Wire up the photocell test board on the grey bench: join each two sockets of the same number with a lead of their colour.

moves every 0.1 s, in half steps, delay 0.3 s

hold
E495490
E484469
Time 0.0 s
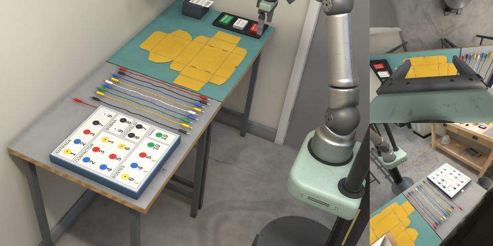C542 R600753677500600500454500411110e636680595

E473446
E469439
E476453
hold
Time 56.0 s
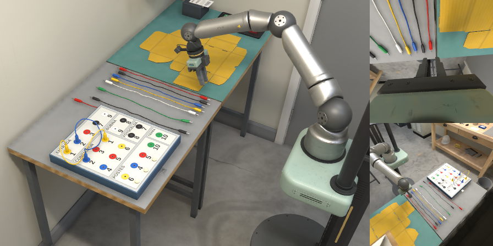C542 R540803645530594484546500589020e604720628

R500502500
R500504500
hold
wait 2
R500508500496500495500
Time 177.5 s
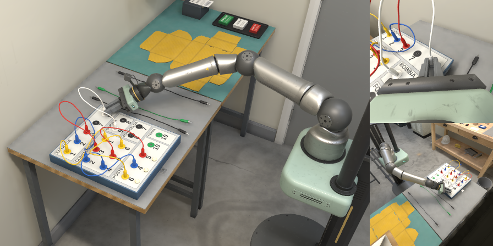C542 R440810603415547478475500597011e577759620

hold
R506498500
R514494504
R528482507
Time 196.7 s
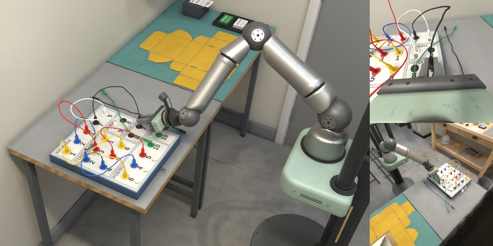C542 R475805586422547542547500588011e575715597

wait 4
R498502501499500498500
R498504501499500496500
R498508501499500496500
R498512501499500496500
R498512501
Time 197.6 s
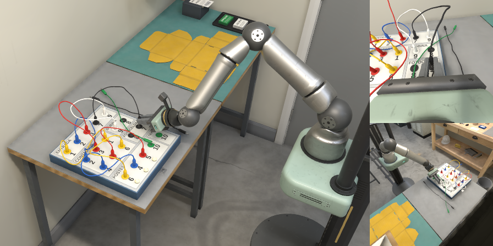C542 R475805586423548542547500588011e575715597

R500508500
R500508500498500501500
hold
hold
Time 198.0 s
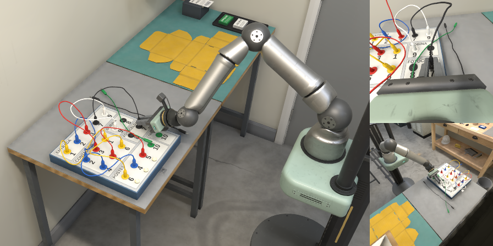C542 R474807586424550541548499588011e575716597

R502516499499500496500
R504526499
R506532498497500497500
R506534498496500495500
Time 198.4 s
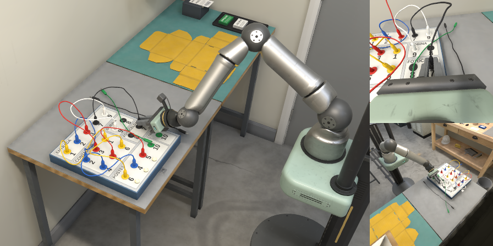C542 R474807586424549541548500588011e575716597

R504532499
hold
hold
R502512499498500494500
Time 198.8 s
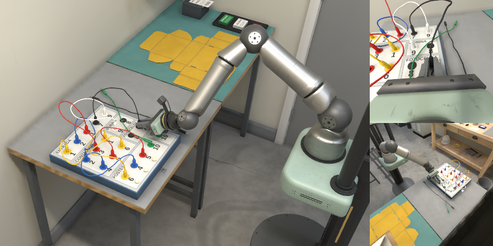C542 R474810586423549542548500588011e573718597

R500500500499500496500
R500498500
hold
R500498500500500500500
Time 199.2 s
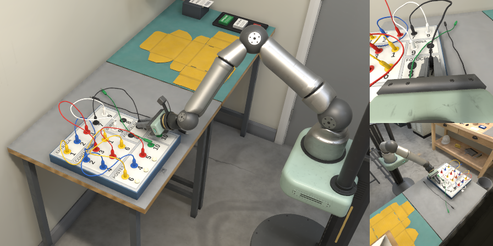C542 R474810586423549542548500588011e573718597

hold
R500498500500500500510
R500498500501500502509
hold
hold
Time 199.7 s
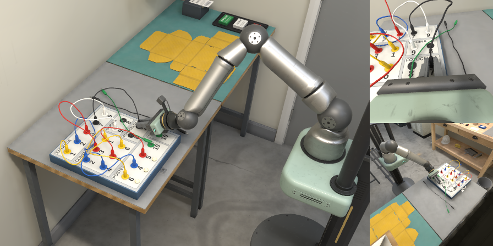C542 R474810586424550542548500588011e574718597

R502500499
R509496495
R518488490
R534472482499500498500
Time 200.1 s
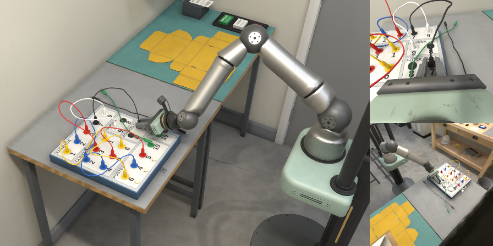C542 R474810586424549542548500588020e574718597

R548458475499500496500
R559440469495498493500
R562432470494500487500
R557436480491500480500
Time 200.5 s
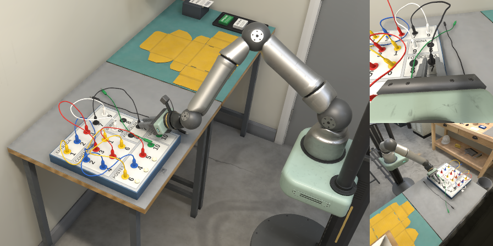C542 R479807584424550542548500588020e576714596

R547452490486500471500
R538474506481500462500
R529490515477498459500
R522500522477498459500e524498528
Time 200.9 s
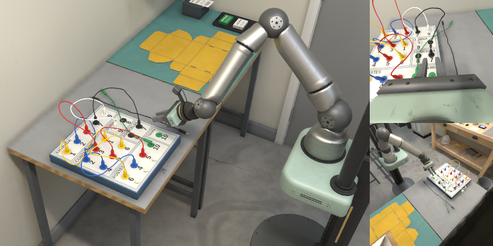C542 R491793578429558539547499588020e588697592

R525504523476500455500e510522552
R532514525473500446500e496548573
R539524527468498437500
R547530530462496428500
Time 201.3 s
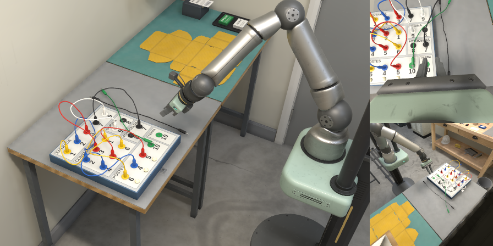C542 R498789580449581528547499588020e598690592

R550532529461496425500
R548536523467498435500
R541542513474498450500
R529536505485498469500
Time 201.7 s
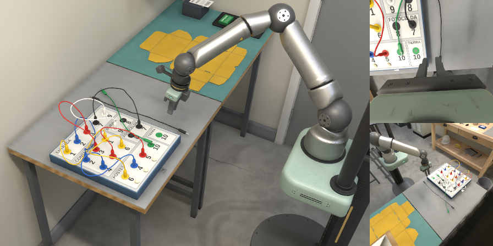C542 R507793587491599505546499589020e594704608

R515526499495500485500
R508514499
R503508501
hold
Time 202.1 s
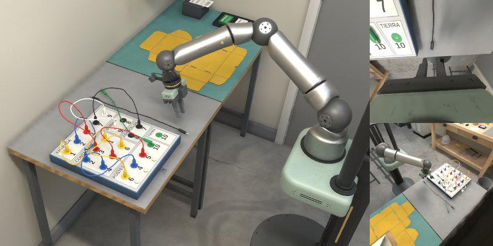C542 R515801590528595485544501590020e584720613

hold
R488502489500502500500
R471502478500506500500
R447504463501510502500
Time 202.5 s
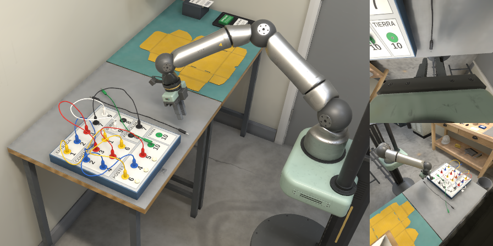C542 R516803590530594485544500590020e584722613

R430506450501516502500
R418508440503518501500
R415508438503518501500
R418510442501518504500
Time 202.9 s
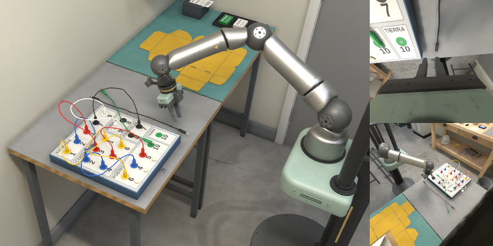C542 R510804585529594484548500588020e579724609

R429514448501516504500
R451522462501512502500
R475530477503506501500
R490526491
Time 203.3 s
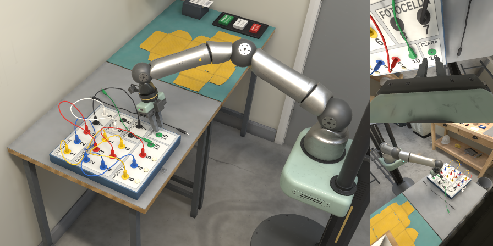C542 R492806572526595481560500580020e565734596

R499518496
R502516499
R502516499500502500480
hold
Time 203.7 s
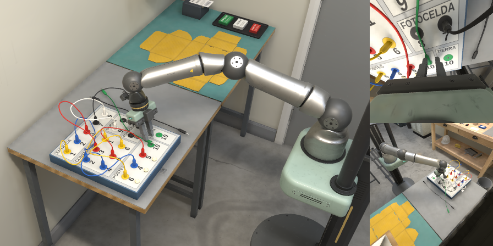C542 R485810567524595481564499577020e559740588

hold
hold
R504516501
hold
